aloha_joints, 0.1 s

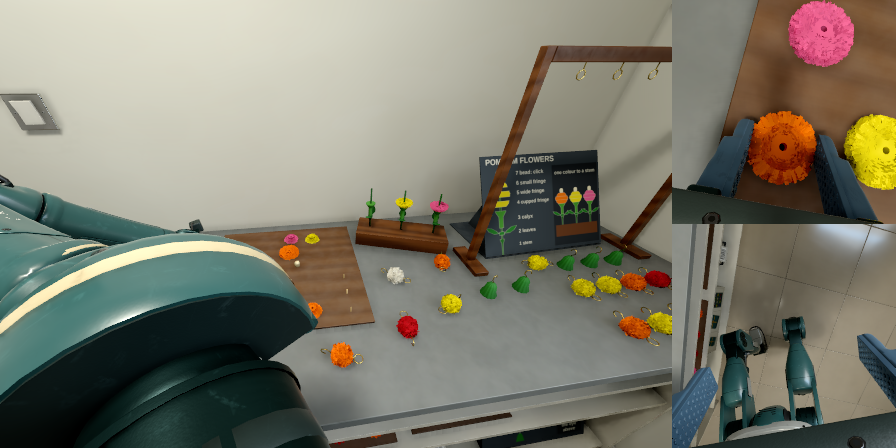R joints 144 35 -112 97 -47 97 -123, 388 -151 374, 0 0 -100, 0 -100 0, 110. L joints 63 133 -111 118 -145 29 88, 122 657 26, 27 50 -82, 89 -46 1, 47. Torso joints 348. Base. Head 55 32. Camera 81 73 497, 49 69 -54, 82 -58 0
[1.092, 2.330, -1.934, 2.064, -2.525, 0.510, 1.541, 0.43, 2.506, 0.607, -1.948, 1.697, -0.814, 1.695, -2.152, 1.00, 0.348, 0.000, 0.000, 0.000, 0.955, 0.565]

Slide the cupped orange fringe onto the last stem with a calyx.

[1.027, 2.356, -1.856, 2.092, -2.453, 0.507, 1.510, 0.41, 2.505, 0.607, -1.948, 1.697, -0.814, 1.695, -2.153, 1.00, 0.348, 0.000, 0.000, 0.000, 0.954, 0.565]
